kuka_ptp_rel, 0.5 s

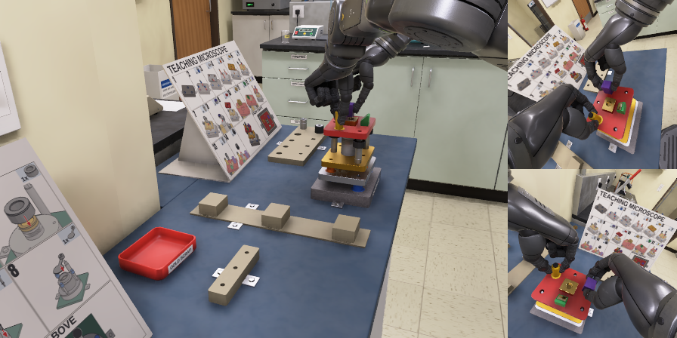R joints 115 39 -99 124 67 -67 100, 442 -43 175, 1 32 -95, 100 -2 0, 16, tips 16 31 124, 23 62 125, 6 62 125, -10 43 56, -22 41 51. L joints 125 37 -115 110 106 -41 27, 445 39 176, -14 -12 -98, -70 71 1, 2, tips 11 -34 123, 17 -56 125, 6 -45 64, -10 -43 56, -22 -42 52. Torso joints 260. Base. Camera 265 906 439, 36 -85 -40, -92 -38 -2

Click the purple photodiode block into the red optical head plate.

R: PTP_REL {A1 -1.53, A2 -0.14, A3 -0.73, A4 0.26, A5 -2.24, A6 0.43, A7 0.92}
R: GRIP(1.1)
L: PTP_REL {A1 -0.92, A2 -0.16, A3 -0.50, A4 0.05, A5 -1.23, A6 0.89, A7 0.43}
L: GRIP(0.0)
L: SET_thumb({thumb_x 1.4, thumb_y -0.3, thumb_z 0.5})
